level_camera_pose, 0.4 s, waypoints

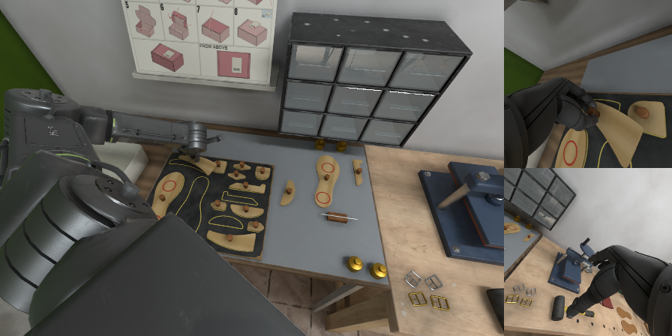R 483 319 -28, 14 94 31, 40 -34 85, 81, tips 13 -10 103, 18 89 104, 3 90 105, -11 90 102, -24 88 86. L -197 602 517, 1 100 0, 57 -1 -82, 9, tips 12 -26 104, 20 -48 106, 5 -48 105, -8 -36 48, -18 -35 43. Base. Head 40 52. Camera 686, 0 79 61, 100 0 0
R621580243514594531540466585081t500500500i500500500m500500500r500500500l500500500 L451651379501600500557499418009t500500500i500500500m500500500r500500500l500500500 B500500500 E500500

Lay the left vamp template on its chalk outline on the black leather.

L440659386500600500578500437000t502490497i498507498m500503499
